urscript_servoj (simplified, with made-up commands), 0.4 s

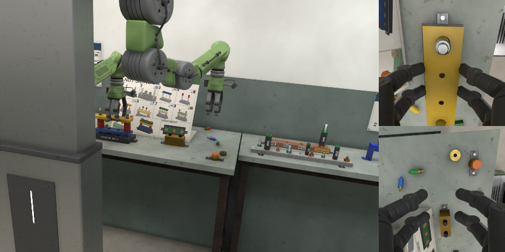R joints 20 0 65 45 125 142 -73, 521 -360 186, 0 0 -100, -100 4 0, 38, tips 19 -27 146, 18 27 147, -18 26 146, -18 -26 147. L joints -16 -1 33 79 122 146 137, 482 82 110, 0 0 -100, -100 1 0, 42, tips 18 29 146, 18 -29 146, -18 -29 146, -18 29 146. Torso joints 788. Base. Camera -742 -507 499, 94 19 -30, 22 -97 7
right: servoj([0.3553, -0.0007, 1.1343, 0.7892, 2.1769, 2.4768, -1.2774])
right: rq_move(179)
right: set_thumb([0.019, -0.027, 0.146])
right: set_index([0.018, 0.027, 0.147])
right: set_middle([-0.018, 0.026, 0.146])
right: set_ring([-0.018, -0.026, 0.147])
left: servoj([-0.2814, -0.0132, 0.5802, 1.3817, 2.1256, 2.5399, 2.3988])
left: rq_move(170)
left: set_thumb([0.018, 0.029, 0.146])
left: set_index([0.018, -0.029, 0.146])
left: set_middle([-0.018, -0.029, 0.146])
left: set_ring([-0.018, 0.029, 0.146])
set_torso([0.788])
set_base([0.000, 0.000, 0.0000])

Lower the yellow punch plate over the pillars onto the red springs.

right: servoj([0.3185, -0.0551, 1.1703, 0.7869, 2.2056, 2.4395, -1.4547])
right: rq_move(196)
right: set_thumb([0.019, -0.023, 0.146])
right: set_index([0.018, 0.022, 0.147])
right: set_middle([-0.018, 0.022, 0.146])
right: set_ring([-0.018, -0.020, 0.147])
left: servoj([-0.2822, -0.0120, 0.5759, 1.3834, 2.1295, 2.5353, 2.4041])
left: rq_move(198)
left: set_thumb([0.018, 0.027, 0.146])
left: set_index([0.018, -0.026, 0.145])
left: set_middle([-0.018, -0.026, 0.146])
left: set_ring([-0.018, 0.026, 0.145])
set_base([0.000, 0.000, -0.0002])
